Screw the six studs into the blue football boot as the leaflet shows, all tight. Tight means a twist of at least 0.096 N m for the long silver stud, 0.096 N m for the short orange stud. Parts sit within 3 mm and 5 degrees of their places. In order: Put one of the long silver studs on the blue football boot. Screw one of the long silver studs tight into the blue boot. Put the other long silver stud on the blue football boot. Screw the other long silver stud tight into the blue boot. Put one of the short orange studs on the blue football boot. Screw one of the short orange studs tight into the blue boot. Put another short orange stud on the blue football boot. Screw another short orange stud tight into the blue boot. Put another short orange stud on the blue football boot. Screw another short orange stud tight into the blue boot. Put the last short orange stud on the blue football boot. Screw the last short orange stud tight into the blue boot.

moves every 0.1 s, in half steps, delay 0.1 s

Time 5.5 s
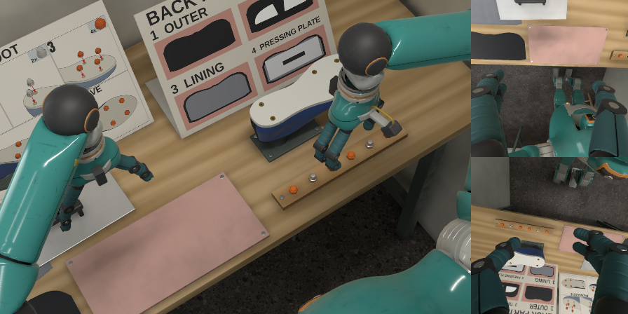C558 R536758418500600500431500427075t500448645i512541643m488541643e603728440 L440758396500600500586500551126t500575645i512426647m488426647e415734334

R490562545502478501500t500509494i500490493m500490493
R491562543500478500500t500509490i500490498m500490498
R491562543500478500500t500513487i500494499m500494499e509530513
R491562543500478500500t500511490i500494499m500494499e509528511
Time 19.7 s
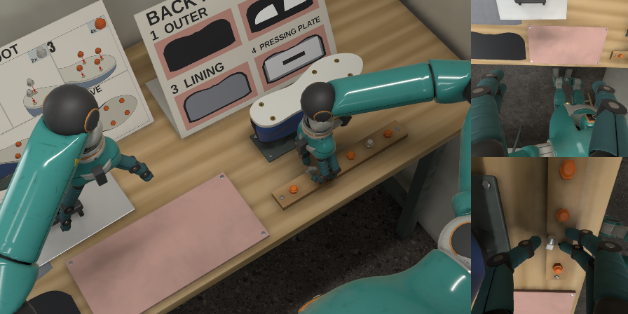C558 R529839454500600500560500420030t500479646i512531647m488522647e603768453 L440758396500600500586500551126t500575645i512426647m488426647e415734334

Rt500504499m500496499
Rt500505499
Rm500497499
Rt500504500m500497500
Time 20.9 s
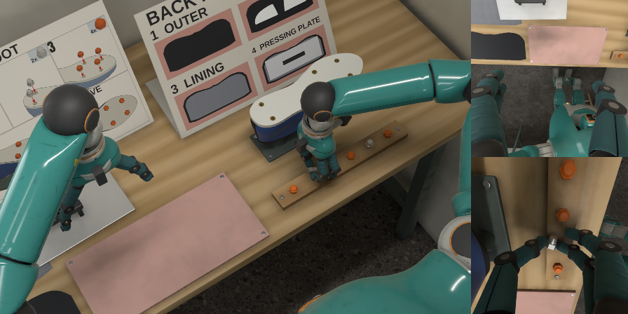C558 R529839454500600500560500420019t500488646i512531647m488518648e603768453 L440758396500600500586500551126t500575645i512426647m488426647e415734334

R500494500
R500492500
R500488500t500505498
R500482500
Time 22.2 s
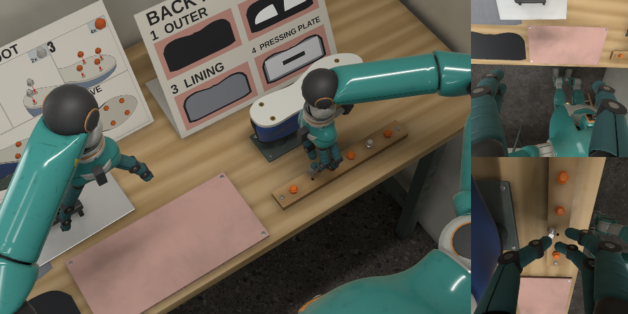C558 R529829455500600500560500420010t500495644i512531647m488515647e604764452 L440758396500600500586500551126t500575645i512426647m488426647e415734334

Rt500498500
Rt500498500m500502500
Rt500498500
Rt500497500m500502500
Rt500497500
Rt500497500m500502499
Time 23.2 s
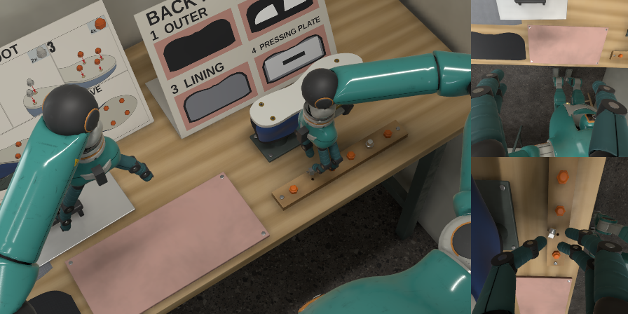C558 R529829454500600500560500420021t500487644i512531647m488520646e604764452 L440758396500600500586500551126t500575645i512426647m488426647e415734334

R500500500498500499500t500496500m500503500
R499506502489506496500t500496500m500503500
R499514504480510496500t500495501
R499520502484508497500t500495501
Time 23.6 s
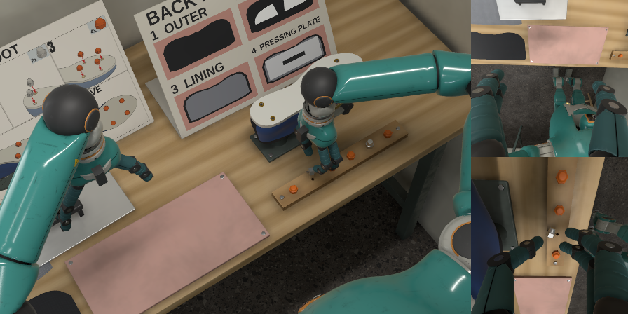C558 R529830454501600497559497419028t500482645i512531647m488523647e603765452 L440757395500600500586500551126t500575645i512426647m488426647e415734334

R500522500494502498500t500496501
R501524498
R501524498
R501522498t500499500
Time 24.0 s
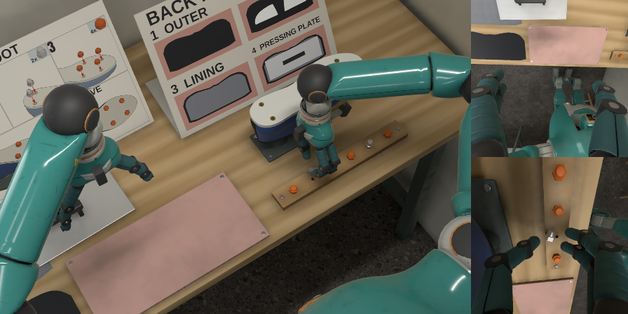C558 R529834455502599490556490418033t500477646i512531647m488524647e602768453 L440758396500600500586500551126t500575645i512426647m488426647e415734334

R501520498
R501514498
R501510498
R500506500
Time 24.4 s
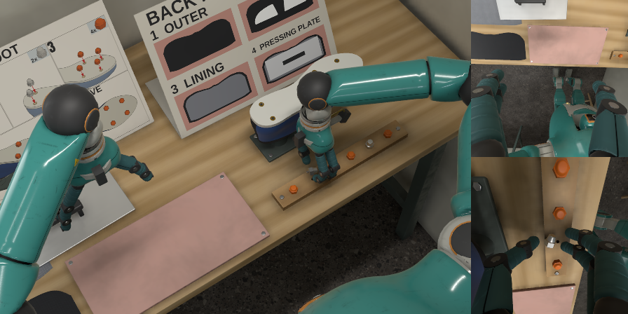C558 R529838454502599490556490418034t500476646i512531647m488524647e602770453 L440758396500600500586500551126t500575645i512426647m488426647e415734334

R500504500
hold
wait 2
Rt500503501m500498501
hold
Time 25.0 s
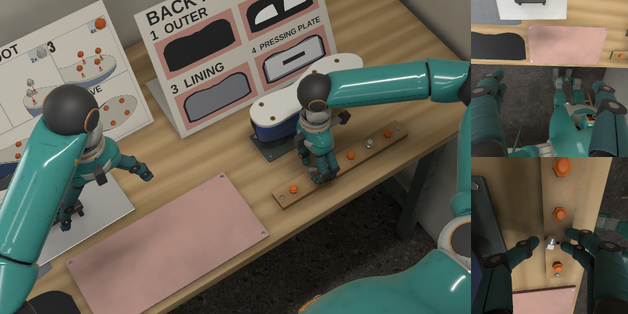C558 R529839454502599490556490418034t500476646i512531647m488524647e602770453 L440758396500600500586500551126t500575645i512426647m488426647e415734334

hold
Rt500504500m500497500
Rt500505499m500497500
Rt500505499m500497500
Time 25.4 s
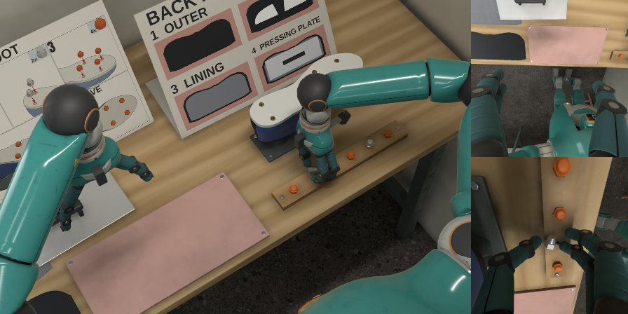C558 R529839454502599490556490418028t500480647i512531647m488522647e602770453 L440758396500600500586500551126t500575645i512426647m488426647e415734334

Rt500505499m500496499
Rt500504499m500496499
Rt500504499
Rt500504499m500497500
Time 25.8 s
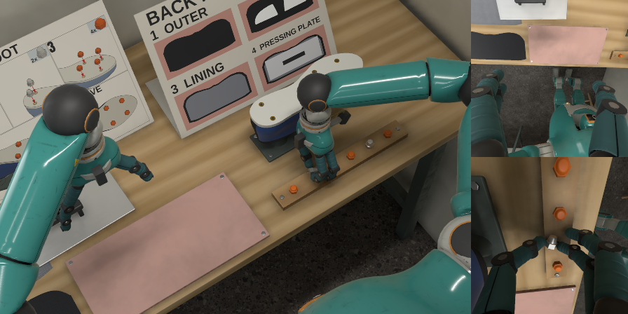C558 R529839454502599490556490418021t500486645i512531647m488518647e602770453 L440758396500600500586500551126t500575645i512426647m488426647e415734334

Rt500503500
hold
hold
hold
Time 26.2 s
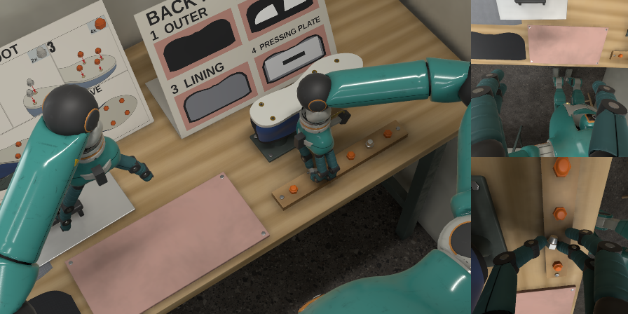C558 R529839454502599490556490418020t500487646i512531647m488518647e602770453 L440758396500600500586500551126t500575645i512426647m488426647e415734334

R500498500
R500496500
R500492500
R503488499
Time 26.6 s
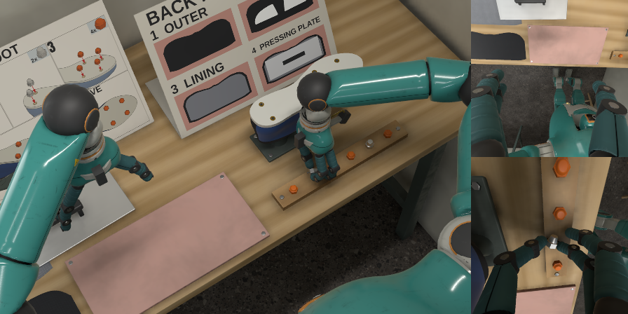C558 R529839454502599490556490418019t500488646i512531647m488517647e602770453 L440758396500600500586500551126t500575645i512426647m488426647e415734334

R503484497
R504482493e501482498
R505480491e505482497
R504478493
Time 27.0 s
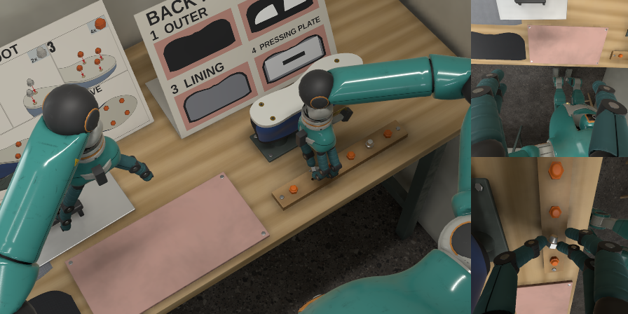C558 R530835453502599490556491418019t500488646i512531647m488517647e603768453 L440757396500600500586500551126t500575645i512426647m488426647e415734334

R504482493
R504490495
hold
hold
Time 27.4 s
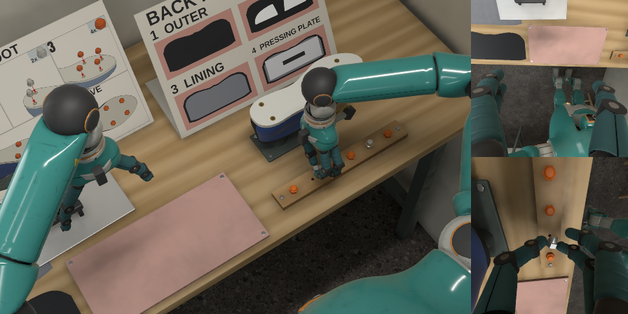C558 R531832452502599490556490418019t500488646i512531647m488517647e604766452 L440758396500600500586500551126t500575645i512426647m488426647e415734334

hold
R498500499499512502500
R498500499496526505500
R500500500495538509500
R501500498495548511500
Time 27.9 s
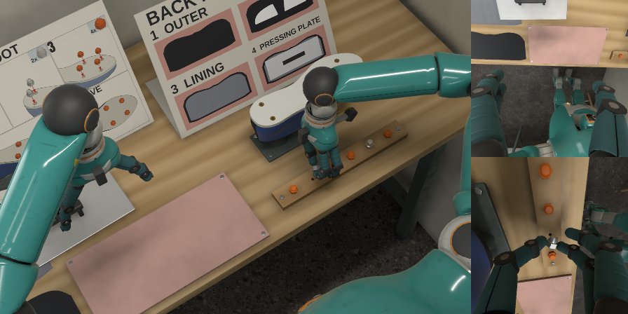C558 R530832452500599489548490413019t500488646i512531647m488517647e605766452 L440758396500600500586500551126t500575645i512426647m488426647e415734334

R501500496490552512500
R499500497488554511500
R498502499486554510500
R499502497486552510500e533494487
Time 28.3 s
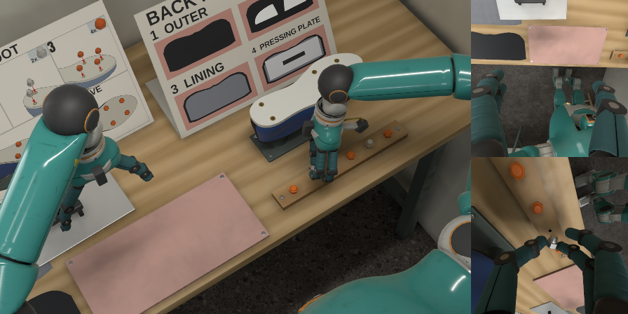C558 R530832451487598485513487402019t500488646i512531647m488517647e612766450 L440758396500600500586500551126t500575645i512426647m488426647e415734334

R499500496484552510500
R499500497482552509500
R501502498479552508500
R501502498476550509500
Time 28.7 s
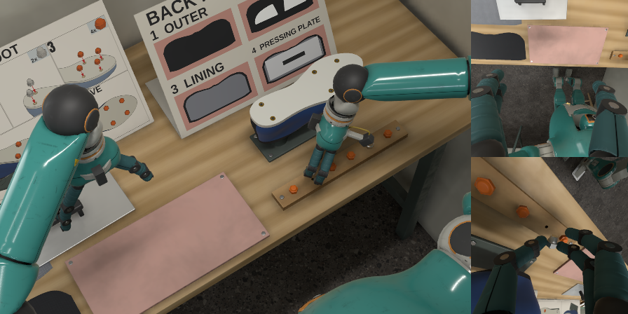C558 R529832450475595482480477405019t500488646i512531647m488517647e618766447 L440757395500600500586500551126t500575645i512426647m488426647e415734334

R499500497476550509500
R499500497477548507500
R499502497473548506500
R499502497471546506500e520492489
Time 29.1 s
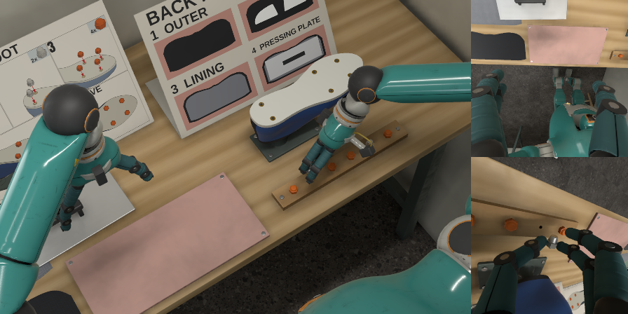C558 R529832450460589478446458427019t500488646i512531647m488517647e624766445 L440758396500600500586500551126t500575645i512426647m488426647e415734334

R499502497470546508500
R499500497469544507500
R501502498467544504500
R501502498465542504500
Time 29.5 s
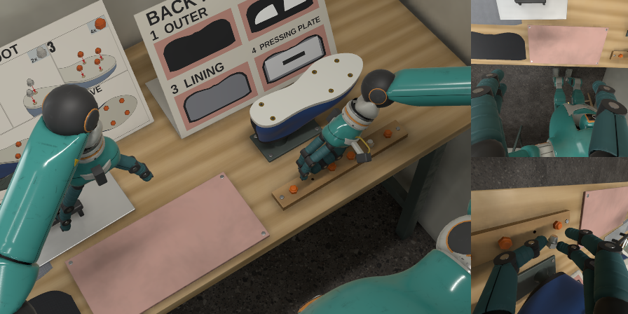C558 R528833449449582476429444457019t500488646i512531647m488517647e628765442 L440758396500600500586500551126t500575645i512426647m488426647e415734334

R499502497463542505500
R499502497463540505500
R499502497461538505500
R499502497459538504500
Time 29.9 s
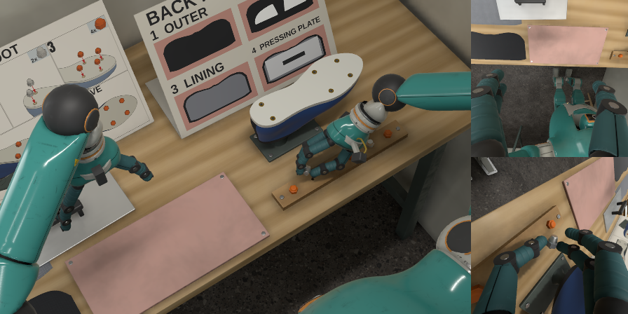C558 R528833448437572472424435503019t500488646i512531647m488517647e632766440 L440758396500600500586500551126t500575645i512426647m488426647e415734334

R499502497460536502500
R499500497458534502500
R497500497457532503500
R499502497455532503500
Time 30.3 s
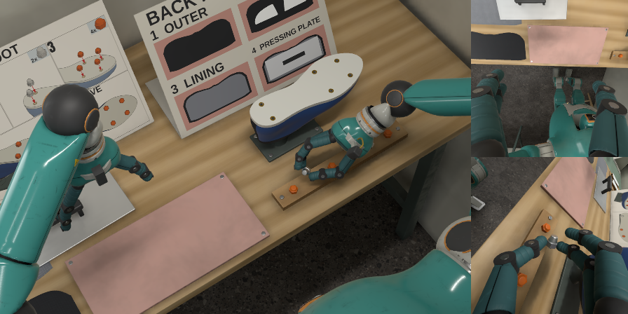C558 R527833448428562470432441543019t500488646i512531647m488517647e634767438 L440758396500600500586500551126t500575645i512426647m488426647e415734334

R499504497453530502500
R499504497455528503500e511526493
R499502497464522501500
R499502497475514501500e508524494
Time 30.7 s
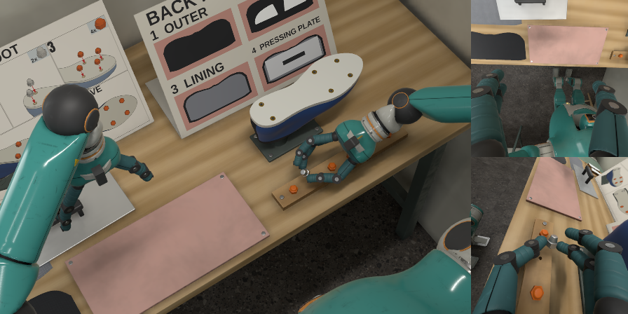C558 R527833447420552468444458572019t500488646i512531647m488517647e636771437 L440758396500600500586500551126t500575645i512426647m488426647e415734334

Le499506504
R500500500
R500498500500500500500
hold
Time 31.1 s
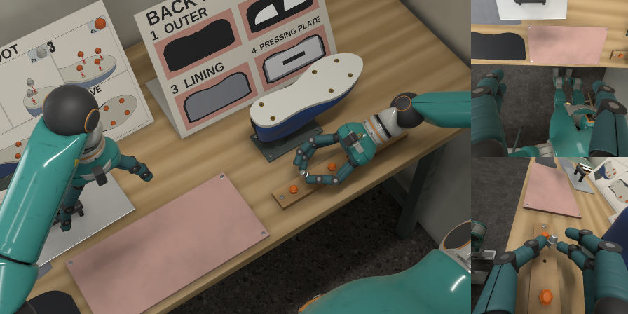C558 R527833447417546468451470582019t500488646i512531647m488517647e637774437 L440758396500600500586500551126t500575645i512426647m488426647e415734334

R502502501
R508508502
R513514504
R513518504
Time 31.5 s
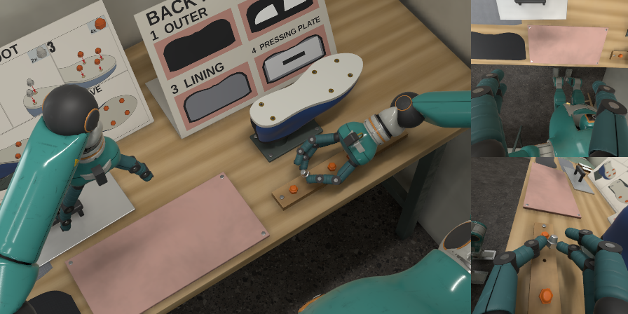C558 R527834447417546468451470582019t500488646i512531647m488517647e637774436 L440758396500600500586500551126t500575645i512426647m488426647e415734334

R511520505e506518495
R508518502e506520495
R504516501e503514499
R500510500e500512500
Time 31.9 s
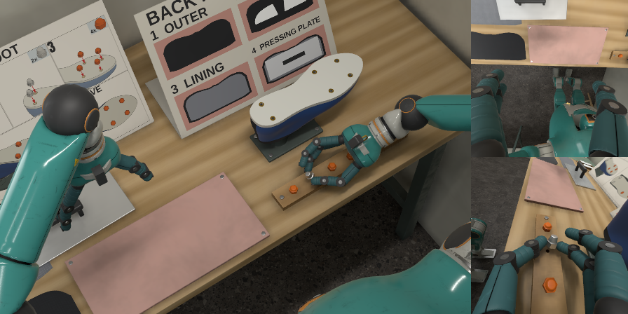C558 R530837448417546468452470582019t500488646i512531647m488517647e638777436 L440757396500600500586500551126t500575645i512426647m488426647e415734334

R500506500e501514498
Re501508498
R500504500
hold
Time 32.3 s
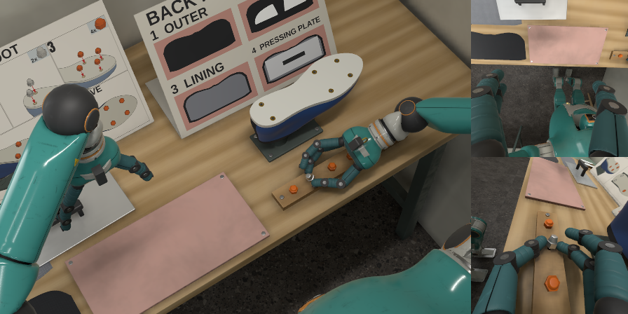C558 R530839448417546468452470582019t500488646i512531647m488517647e639780435 L440757396500600500586500551126t500575645i512426647m488426647e415734334

hold
hold
hold
hold
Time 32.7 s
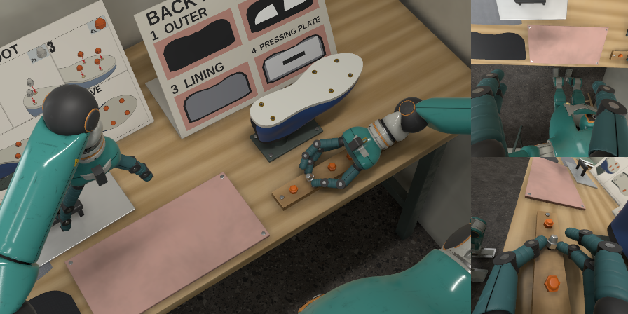C558 R530839448417546468452470582019t500488646i512531647m488517647e638780435 L440758396500600500586500551126t500575645i512426647m488426647e415734334

Rt500498499m500502499
hold
Rt500498499
Rt500498499m500504500
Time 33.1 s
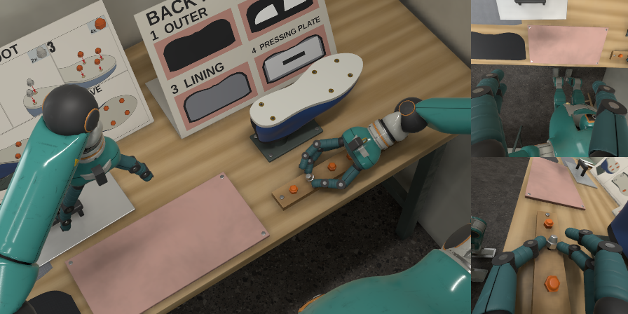C558 R530839448417546468452470582021t500486645i512531647m488518647e638780435 L440758396500600500586500551126t500575645i512426647m488426647e415734334

Rt500497500
Rt500496500
Rt500495501
Rt500495501m500501500
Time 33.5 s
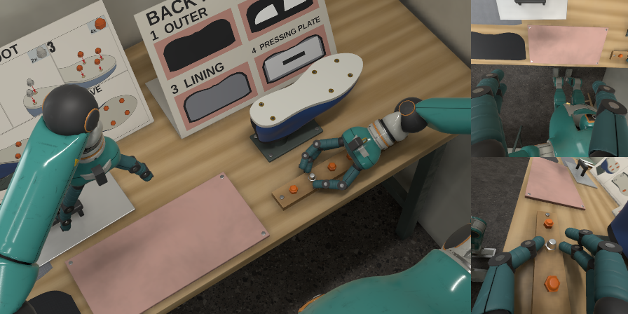C558 R530839448417546468452470582026t500483645i512531647m488522647e638780435 L440758396500600500586500551126t500575645i512426647m488426647e415734334

Rt500495501
Rt500494501
Rt500494501
Rt500493502
Rt500493502
R503502499e503508497
R504500499t500494501e506506495
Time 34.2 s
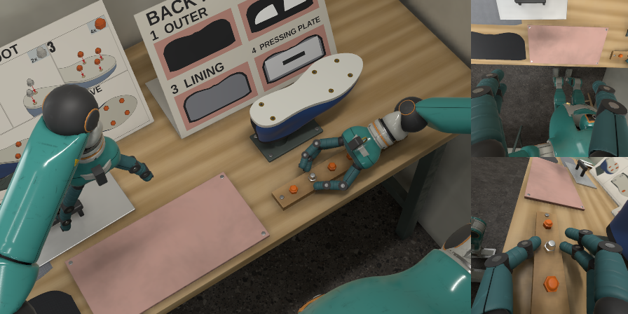C558 R530839448417546468452470582032t500478645i512531647m488523647e638780435 L440758396500600500586500551126t500575645i512426647m488426647e415734334

R508492502t500500499e506500495
R509486505t500502499e511496491
R511480504t500503499e509494492
R515476505e514492488
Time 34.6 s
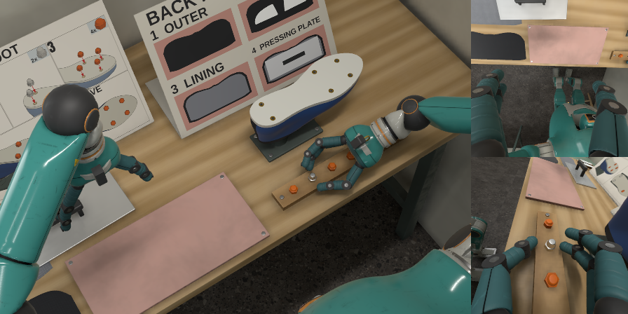C558 R531838449417546468452470582036t500474646i512531647m488523647e640780434 L440757396500600500586500551126t500575645i512426647m488426647e415734334

R515470505e514490488
R513466506e514486488
R508480502
R504492501
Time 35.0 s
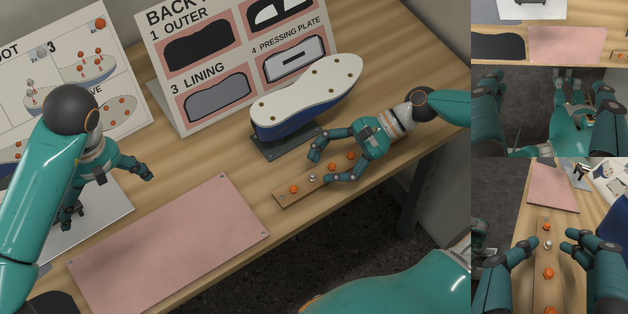C558 R534831450417546469452470582034t500476645i512531647m488523647e643778432 L440758396500600500586500551126t500575645i512426647m488426647e415734334

hold
hold
R497500501506498494500t500489498i500509494m500514497
R496500501513496485500t500489492i500501484m500509484e497494503
